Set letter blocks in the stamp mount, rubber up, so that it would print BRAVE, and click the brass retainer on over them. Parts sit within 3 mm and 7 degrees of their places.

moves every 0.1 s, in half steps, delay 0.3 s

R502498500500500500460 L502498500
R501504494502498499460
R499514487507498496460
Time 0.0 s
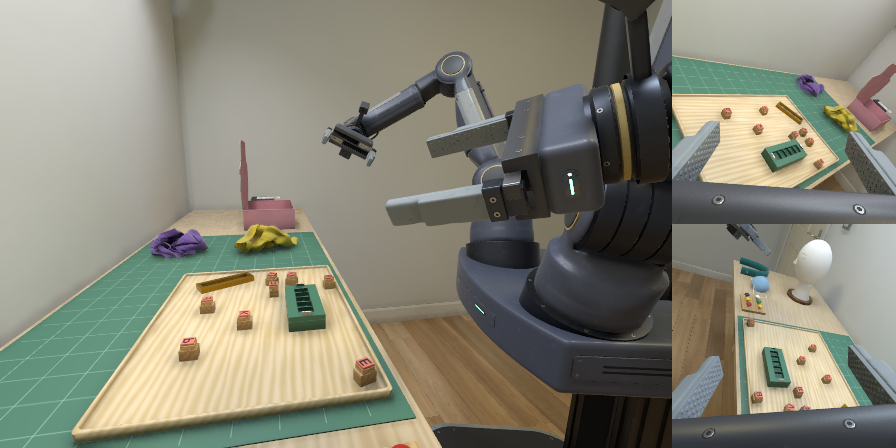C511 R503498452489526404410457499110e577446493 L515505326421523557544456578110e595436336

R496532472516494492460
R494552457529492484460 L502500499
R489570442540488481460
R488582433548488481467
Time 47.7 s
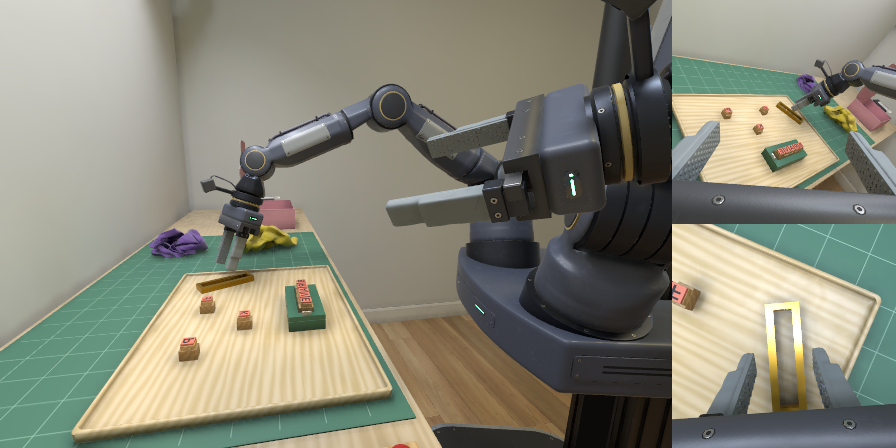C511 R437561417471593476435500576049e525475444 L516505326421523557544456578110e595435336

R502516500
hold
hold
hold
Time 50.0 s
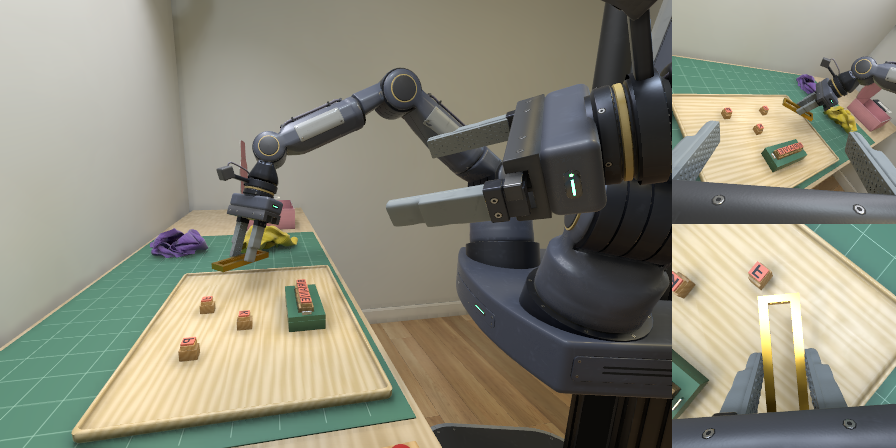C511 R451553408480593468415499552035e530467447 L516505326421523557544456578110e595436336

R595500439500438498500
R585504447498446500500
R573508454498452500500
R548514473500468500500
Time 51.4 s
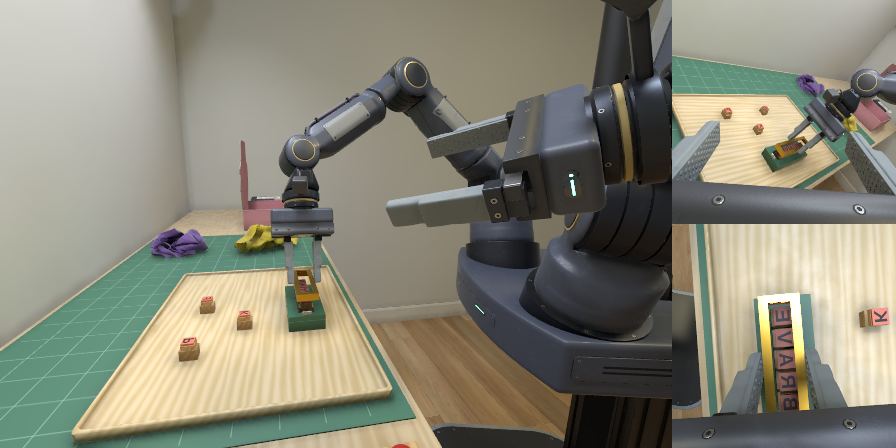C511 R483556386507593463402500480035e534462447 L515505326421523557544456578110e595436336

R501522502
R501520502
R501522502
R502528500
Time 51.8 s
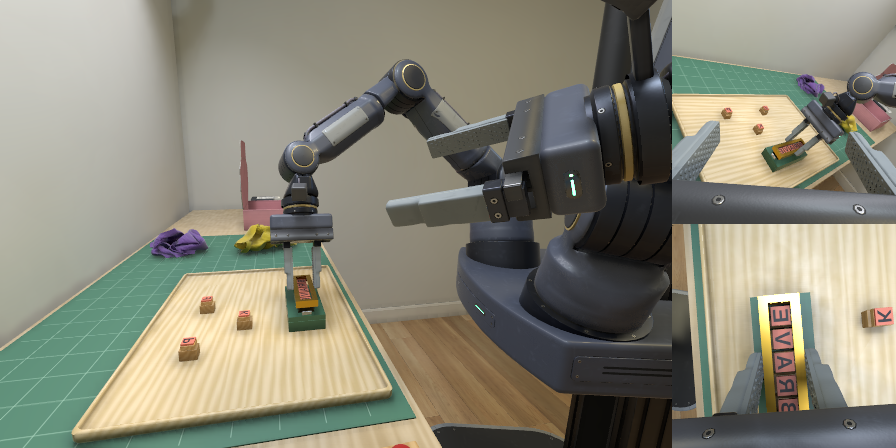C511 R483560386507593463402500480035e533463446 L515505326421523557544456578110e595436336

R504532501
R504536501
hold
hold
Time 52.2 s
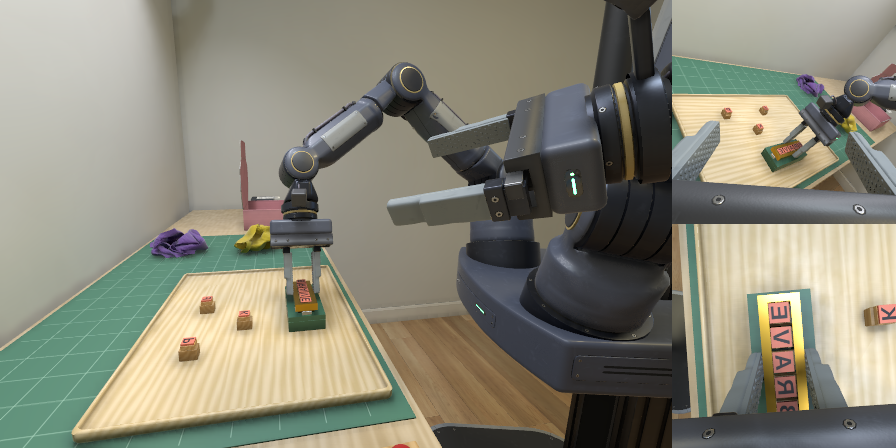C511 R483561386507592462402499480035e532464446 L516505326421523557544456578110e595436336

hold
hold
R504522501
R504516501
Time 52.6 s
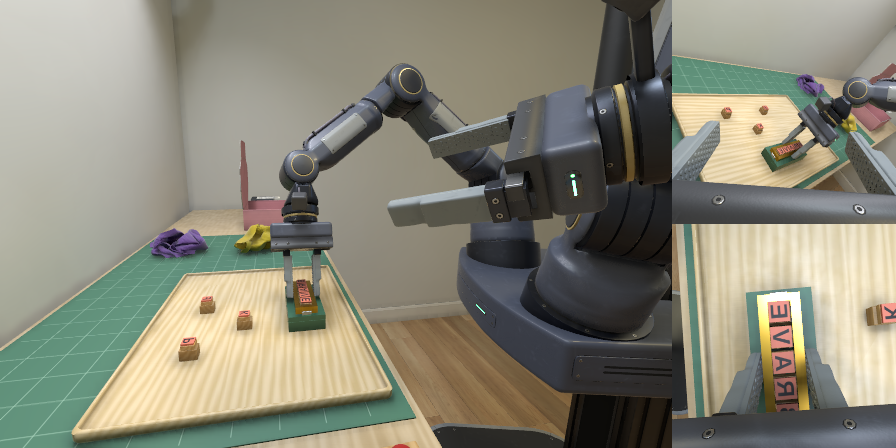C511 R483563386507592462402500480036e531465446 L516505326421523557544456578110e595436336

R504510501
R504502501
R504498501
R504494501
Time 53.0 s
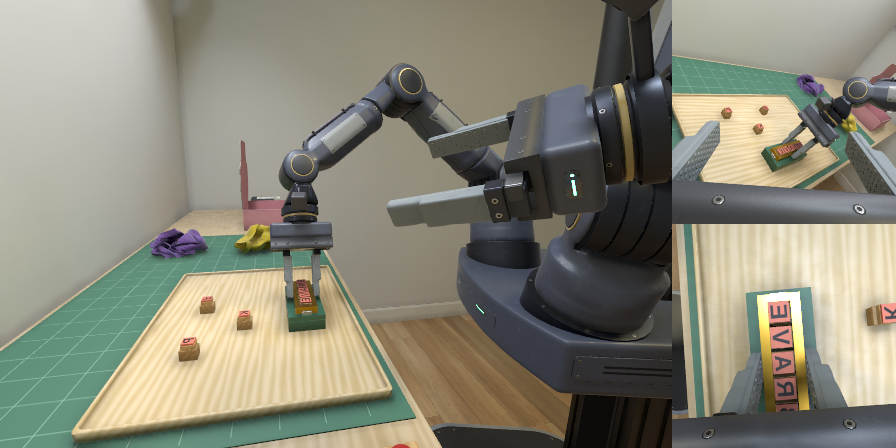C511 R483563386507592462402500480035e532465446 L516505326421523557544456578110e595436336

hold
hold
hold
R502500500
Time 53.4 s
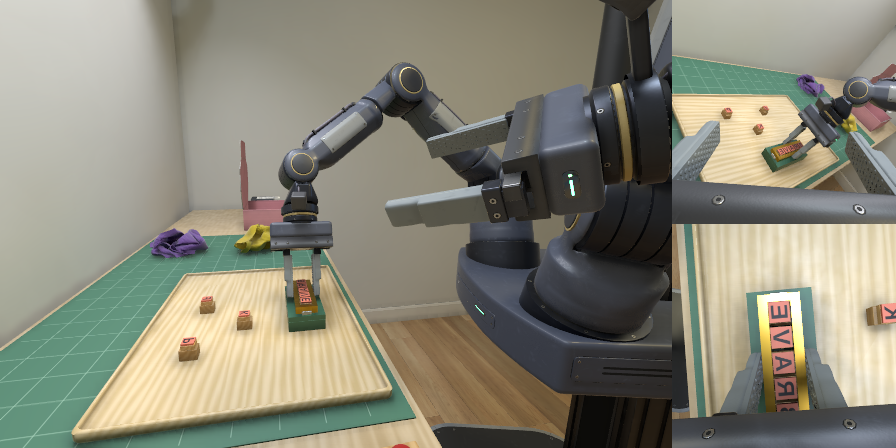C511 R483562386507593463402500480035e532465446 L515505326421523557544456578110e595436336

R502502500500500500510
R502502500500500500509
hold
hold
R502498500
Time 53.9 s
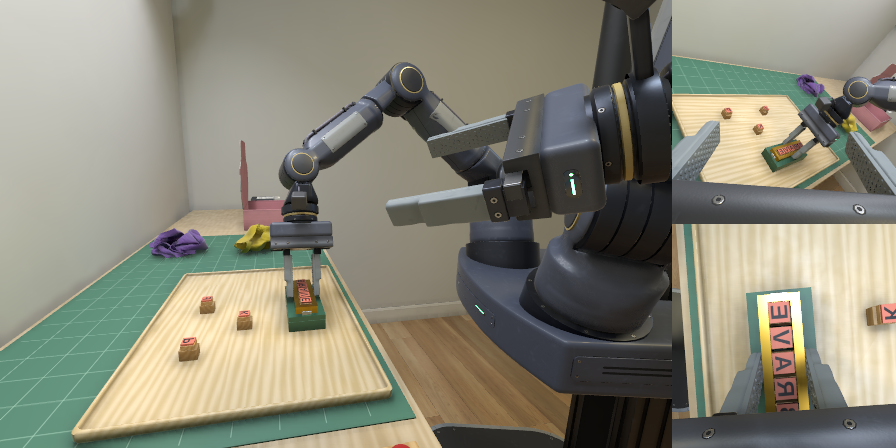C511 R483563386507593463402500480035e532464445 L515505326421523557544456578110e595436336

R502494500
R502490499
R503484495e501498504
R504482493
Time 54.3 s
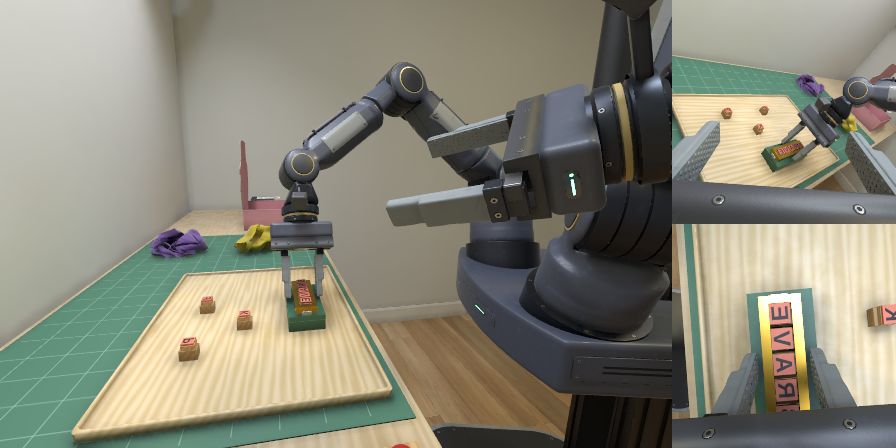C511 R483562386507593463402500480044e532465445 L515505326421523557544456578110e595436336

R503484495
R503486495
hold
hold
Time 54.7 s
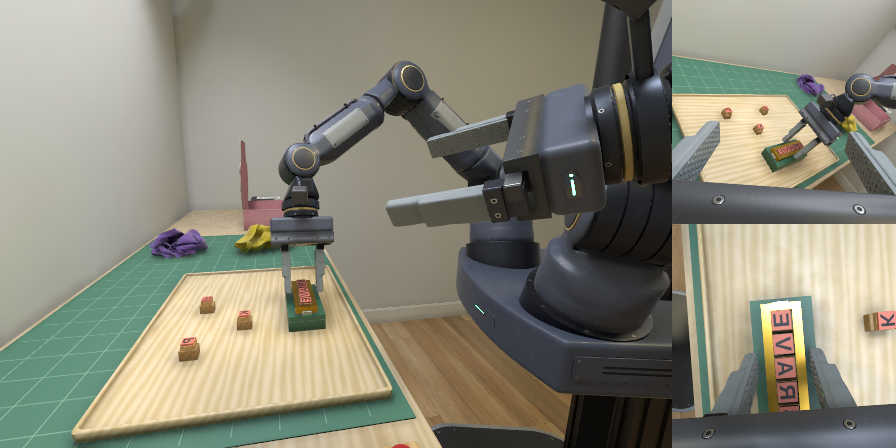C511 R483560384507593463402500480044e533464446 L515505326421523557544456578110e595436336

hold
R501498502500500500478
hold
hold
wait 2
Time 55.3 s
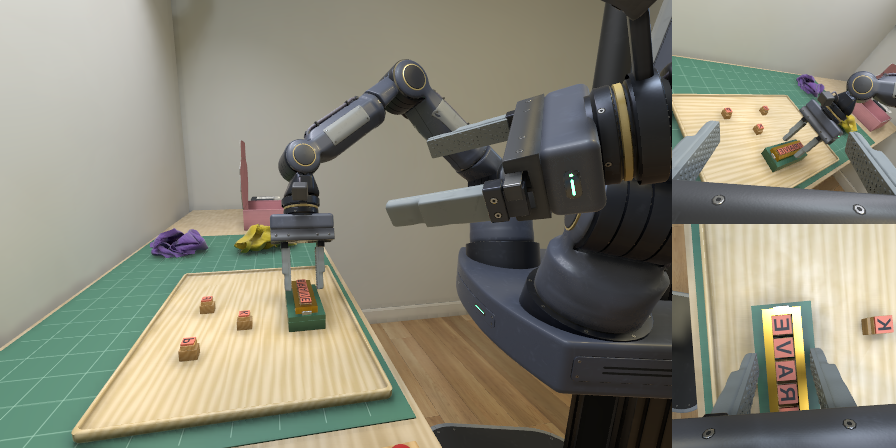C511 R483558384507593463402500480044e533463446 L515505326421523557544456578110e595436336

hold
R502502500
R502506500
R501510502
R501514502
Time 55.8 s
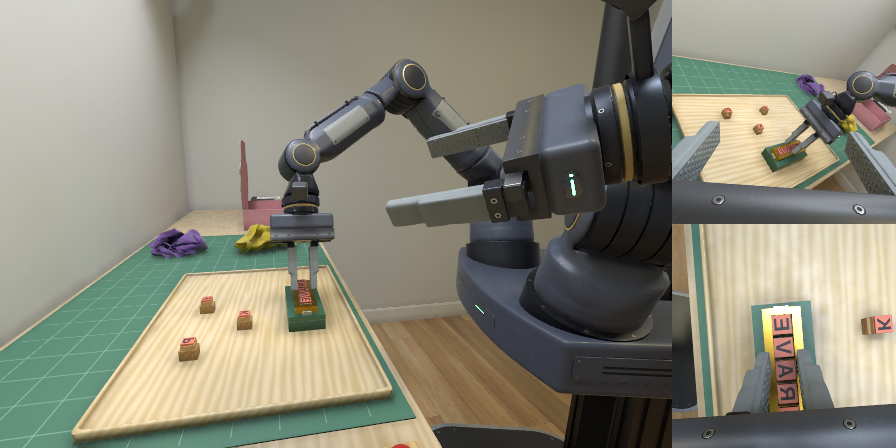C511 R483558384507593463402500480022e533463446 L515505326421523557544456578110e595436336

R501518502
R501524502
R501530502
R501532502
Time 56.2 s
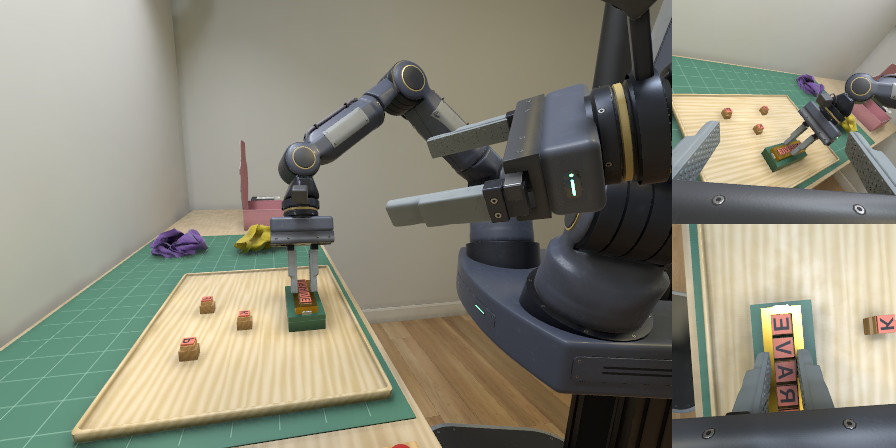C511 R483560384507593463402500480022e533464445 L516505326421523557544456578110e595436336

R501534502
hold
hold
R501528502
